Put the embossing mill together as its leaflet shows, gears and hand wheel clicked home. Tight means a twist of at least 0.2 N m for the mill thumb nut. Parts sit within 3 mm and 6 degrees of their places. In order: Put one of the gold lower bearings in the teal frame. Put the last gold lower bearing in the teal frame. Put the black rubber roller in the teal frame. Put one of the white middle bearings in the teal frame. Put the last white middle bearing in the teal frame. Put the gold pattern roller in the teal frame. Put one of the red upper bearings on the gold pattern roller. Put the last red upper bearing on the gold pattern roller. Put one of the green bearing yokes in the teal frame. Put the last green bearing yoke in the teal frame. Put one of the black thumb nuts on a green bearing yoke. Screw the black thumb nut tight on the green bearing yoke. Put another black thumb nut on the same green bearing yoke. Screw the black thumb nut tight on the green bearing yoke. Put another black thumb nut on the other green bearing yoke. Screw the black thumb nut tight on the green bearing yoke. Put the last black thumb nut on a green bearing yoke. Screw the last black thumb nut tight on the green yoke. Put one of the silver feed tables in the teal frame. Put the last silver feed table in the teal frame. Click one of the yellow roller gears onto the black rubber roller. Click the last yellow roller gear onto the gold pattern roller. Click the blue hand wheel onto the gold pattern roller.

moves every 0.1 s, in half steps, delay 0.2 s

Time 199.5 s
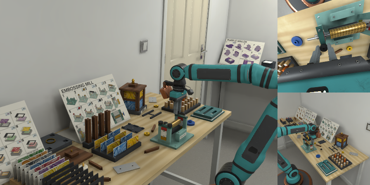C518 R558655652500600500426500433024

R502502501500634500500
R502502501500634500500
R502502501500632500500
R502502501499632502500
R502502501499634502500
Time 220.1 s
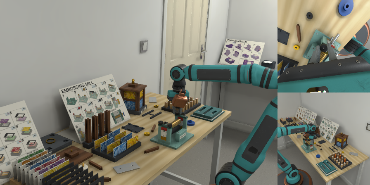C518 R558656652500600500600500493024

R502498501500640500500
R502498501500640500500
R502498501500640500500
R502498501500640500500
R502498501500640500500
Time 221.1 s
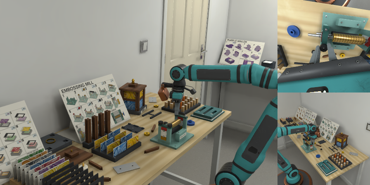C518 R558656652500600500452500412024

R503498499500640500500
R503498499500640500500
R503498499500640500500
R503498499500638500500
R503498499499638502500
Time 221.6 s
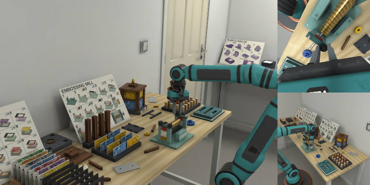C518 R558656652500600500400500493024

R503498499499638502500
R501498498499632502500
R503498499498600499500
R503498499498562499500
R503498499498530499500
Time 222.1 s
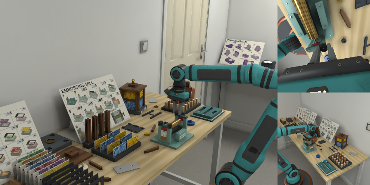C518 R558656652499600500435499576023

hold
hold
hold
R503498499500502500500
hold
R503498499500512500500
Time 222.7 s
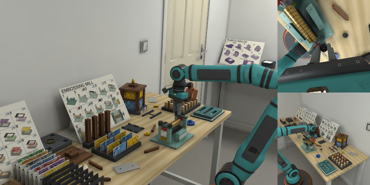C518 R558656652499600500445500583023

R502498501500528500500
R502498501500534500500
R503498499500528500500
hold
hold
hold
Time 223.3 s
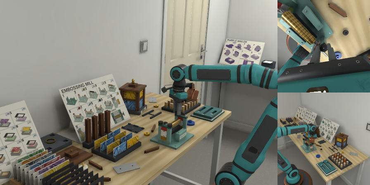C518 R558656652499600500458500591023

hold
R502498501500502500511
hold
hold
R501498498
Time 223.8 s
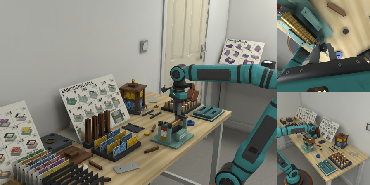C518 R558656652499600500460500591034

R500494500
R499478504500498500500
R496460511500494500500
R489452524500488500500
R482456538500480500500
R468474567500466500500
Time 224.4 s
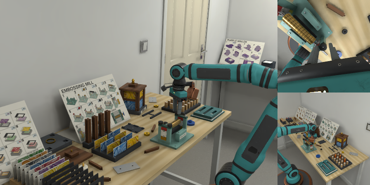C518 R558652653500600500458500591034

R455494590500452500500
R452528600500448500500
R456558595500452500500
R466590573502462501500
R478608551502474501500
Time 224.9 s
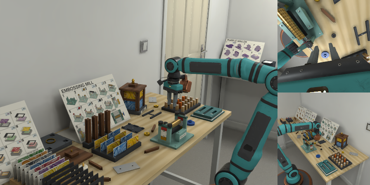C518 R549652670500600499432501574034

R488608528
R495594513502492501500
R499568504
R502542501
R503522499
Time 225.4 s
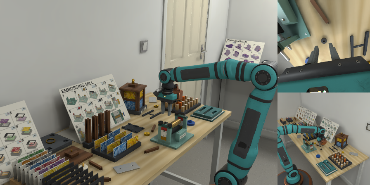C518 R546672677500600499424500565034

R503510499
hold
hold
hold
R501518498
